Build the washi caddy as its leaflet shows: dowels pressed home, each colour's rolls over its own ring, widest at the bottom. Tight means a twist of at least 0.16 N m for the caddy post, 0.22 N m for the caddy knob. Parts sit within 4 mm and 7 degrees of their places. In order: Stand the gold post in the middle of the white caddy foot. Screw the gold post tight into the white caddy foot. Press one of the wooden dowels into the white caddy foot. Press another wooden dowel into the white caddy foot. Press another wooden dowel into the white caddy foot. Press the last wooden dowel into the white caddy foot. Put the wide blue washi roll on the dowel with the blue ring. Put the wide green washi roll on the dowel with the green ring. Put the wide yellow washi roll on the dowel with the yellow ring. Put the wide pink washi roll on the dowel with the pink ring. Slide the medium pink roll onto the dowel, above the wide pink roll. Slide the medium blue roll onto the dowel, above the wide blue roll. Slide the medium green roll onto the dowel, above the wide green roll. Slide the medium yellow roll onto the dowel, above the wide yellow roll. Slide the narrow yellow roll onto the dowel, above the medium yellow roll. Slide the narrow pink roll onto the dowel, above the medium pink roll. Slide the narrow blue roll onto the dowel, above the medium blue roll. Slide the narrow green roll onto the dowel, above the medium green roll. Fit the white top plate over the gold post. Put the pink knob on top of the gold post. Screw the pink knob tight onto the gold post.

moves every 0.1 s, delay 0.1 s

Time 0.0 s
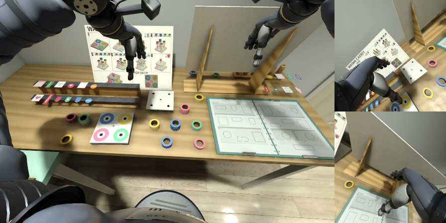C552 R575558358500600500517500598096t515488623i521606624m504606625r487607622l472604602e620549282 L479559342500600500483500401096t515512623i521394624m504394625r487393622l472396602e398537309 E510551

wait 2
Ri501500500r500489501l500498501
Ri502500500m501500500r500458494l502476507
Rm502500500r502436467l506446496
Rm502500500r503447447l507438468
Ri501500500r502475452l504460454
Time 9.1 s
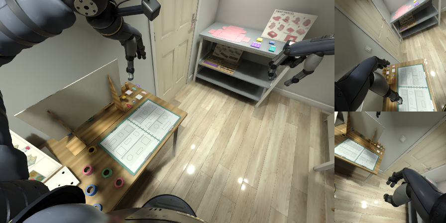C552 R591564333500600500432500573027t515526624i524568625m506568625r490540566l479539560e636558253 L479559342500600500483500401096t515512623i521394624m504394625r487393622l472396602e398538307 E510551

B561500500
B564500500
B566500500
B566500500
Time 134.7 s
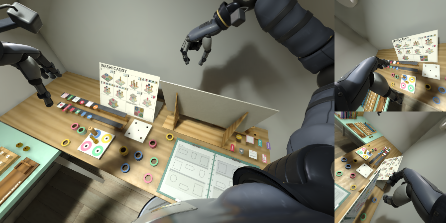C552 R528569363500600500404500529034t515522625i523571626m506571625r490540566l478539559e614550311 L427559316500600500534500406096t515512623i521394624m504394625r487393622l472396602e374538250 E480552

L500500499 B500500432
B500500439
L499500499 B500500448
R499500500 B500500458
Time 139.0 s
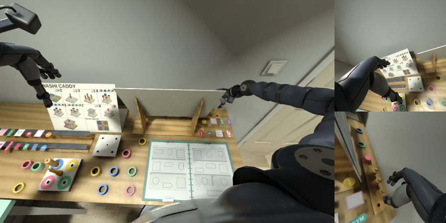C552 R576651380500600500435500576037t515521625i523573626m506573625r490540566l478539559e622565300 L426559315500600500534500406096t515512623i521394624m504394625r487393622l472396602e373538246 E480552

R499514500500500499500
R498521500
R500524500
R500524499t500504499i500497499m500498499
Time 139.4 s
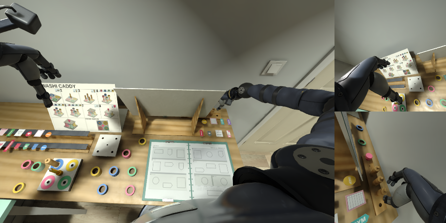C552 R576657380500600500435500576036t515521625i523572626m506572625r490540566l478539559e621567302 L426559315500600500534500406096t515512623i521394624m504394625r487393622l472396602e373538246 E480552

R500520500t501511498i500494499m500495499r500500498l501500499
R500514500t500504499i500497499m500498499r500500499l501500500
Rt501510498i500495499m500495499r500501498l501500499
Rt500496501i500501500m500501500r500500501l500500501
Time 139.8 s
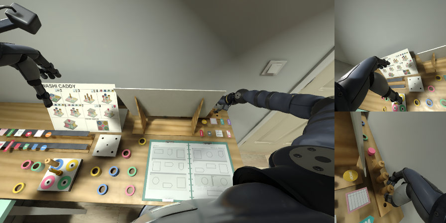C552 R576666380500600500435500576025t515529623i523568625m506569625r490540565l479539559e618572303 L426559315500600500534500406096t515512623i521394624m504394625r487393622l472396602e373538246 E480552

Rm500501501
Rt499493502i500503501
Rt500497501
Rt500501500
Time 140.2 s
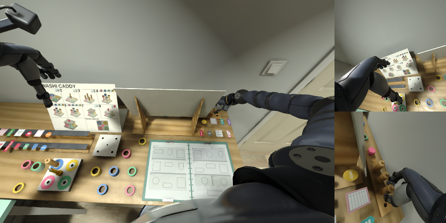C552 R576666380500600500435500576030t515525624i523569625m506569625r490540566l479539560e618572303 L426559315500600500534500406096t515512623i521394624m504394625r487393622l472396602e373538246 E480552

Rt500507500i500495500m500495500
hold
Ri500494500m500495500
Rt500505500i500495500m500495500
Rt500502500i500499500m500499500
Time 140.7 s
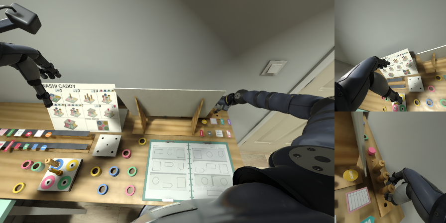C552 R576666380500600500435500576021t515529625i523565626m506565625r490540566l479539560e618572303 L426559315500600500534500406096t515512623i521394624m504394625r487393622l472396602e373538246 E480552

Rt501512496i499495498m500495498r500500498l500500499
Rt502523492i499491497m500491496r500500497l500500497
Rt503528488i498487495m499488494l501500497
Rt503526490r500500497
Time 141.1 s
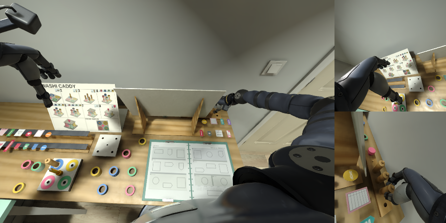C552 R576666380500600500435500576017t515532624i524564625m506564625r490540564l478539558e618572303 L426559315500600500534500406096t515512623i521394624m504394625r487393622l472396602e373538246 E480552

Ri498486495m499486494r500500497l501501498
Rt502525490l501500498
Rr500500497l500500498
Rr500500497l500500498
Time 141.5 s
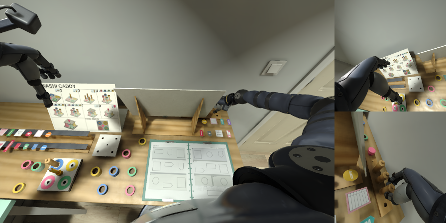C552 R576666380500600500435500576016t515532624i524563625m505564625r490540561l479540555e618572303 L426559315500600500534500406096t515512623i521394624m504394625r487393622l472396602e373538246 E480552

R500493500
R500482500r500501497l500501498
R500473499500498501500
R500468499499496501500
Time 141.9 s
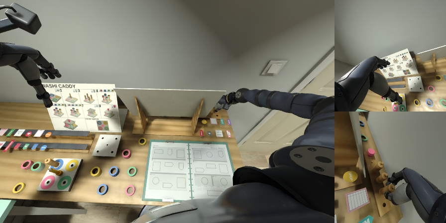C552 R576662380501600500435500576016t515533624i524563625m505564625r490540558l479540553e619570302 L426559315500600500534500406096t515512623i521394624m504394625r487393622l472396602e373538246 E480552

R500461498498489501500r499501499l500501499
R499451495497478503500
R493444492496473504500
R484441491496474503500r500502499
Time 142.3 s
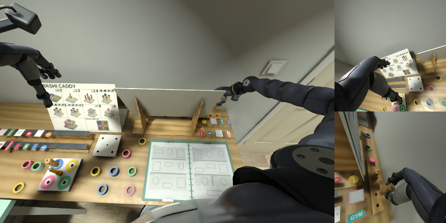C552 R576645379499600497423501563016t515533624i524563625m505564625r490541557l478541552e623565300 L426559315500600500534500406096t515512623i521394624m504394625r487393622l472396602e373538246 E480552

R476442490497479502500e498488506
R471443489498485501500
R468444489500491500500
R465446489501495499500
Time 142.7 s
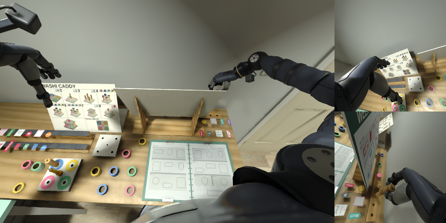C552 R566620374497600493407500536016t515533624i524563625m505564625r490543556l478542551e622560301 L426559315500600500534500406096t515512623i521394624m504394625r487393622l472396602e373538246 E480552

R464447489501497499500
R464448489502498500500
R463449489502499500500
R462449489502499499500
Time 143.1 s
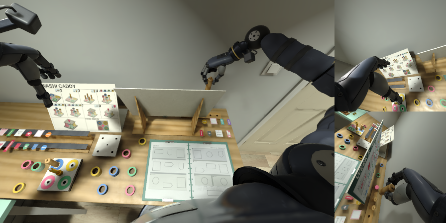C552 R549594369499600496405500531016t515533624i524563625m505564625r490543556l478542551e620556305 L426559315500600500534500406096t515512623i521394624m504394625r487393622l472396602e373538246 E480552

R463449489502500499500e485489520
R463450489502500500500e481487521
R469458491502499500500e481486519
R477469493e485490515
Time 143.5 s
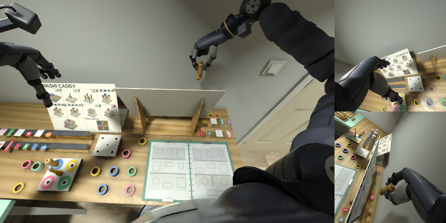C552 R533572365500600500405500530016t515533624i524563625m505564625r490543556l478542551e612551313 L426559315500600500534500406096t515512623i521394624m504394625r487393622l472396602e373538246 E480552

R487481495500499500500
hold
hold
hold
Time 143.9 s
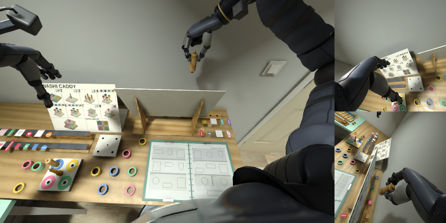C552 R528565363500600500404500529016t515533624i524563625m505564625r490543556l478542551e610550316 L426560315500600500534500406096t515512623i521394624m504394625r487393622l472396602e373538246 E480552

R500500500
B500500503
B500500511
B500500523
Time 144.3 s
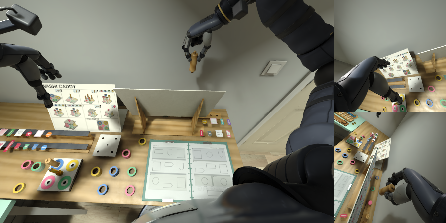C552 R528565363500600500404500529016t515533624i524563625m505564625r490543556l478542551e609550316 L426560315500600500534500406096t515512623i521394624m504394625r487393622l472396602e373538245 E480552

R498500500 L499500499 B500500535
B500500546
L497500499 B500500555
R498499499 B500500562
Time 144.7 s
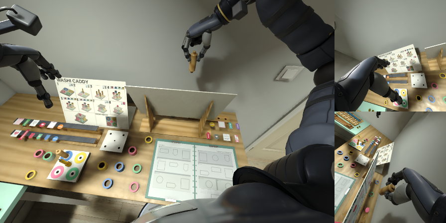C552 R528566363500600500404500529016t515533624i524563625m505564625r490543556l478542551e609550316 L426560315500600500534500406096t515512623i521394624m504394625r487393622l472396602e373538246 E480552

L499500499 B500500568
B500500573
B500500576
R499500500 B500500577
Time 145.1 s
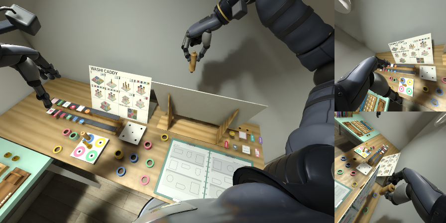C552 R528565363500600500404500529016t515533624i524563625m505564625r490543556l478542551e609550316 L426560315500600500534500406096t515512623i521394624m504394625r487393622l472396602e373538246 E480552

L499500499 B500500577
B500500575
B500500571
B500500565
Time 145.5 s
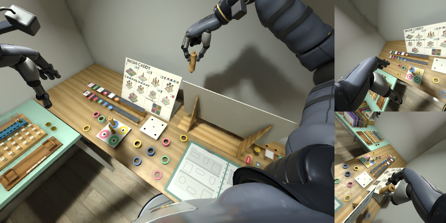C552 R528566363500600500404500529016t515533624i524563625m505564625r490543556l478542551e607550319 L426560315500600500534500406096t515512623i521394624m504394625r487393622l472396602e372538242 E480552

B500500558
Ri497486495m501486494l500500499 B500500549
R502499499 L502499500 B500500540
B500500529
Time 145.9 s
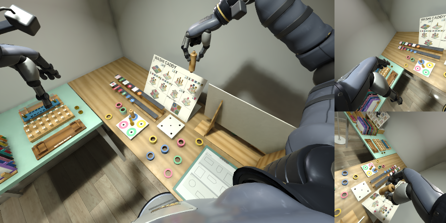C552 R528566363500600500404500529016t515532624i524563625m506564625r490543556l478542551e608550318 L426560315500600500534500406096t515512623i521394624m504394625r487393622l472396602e373538244 E480552

R502500500 B500500517
R503500500 L502500501 B500500506
hold
hold
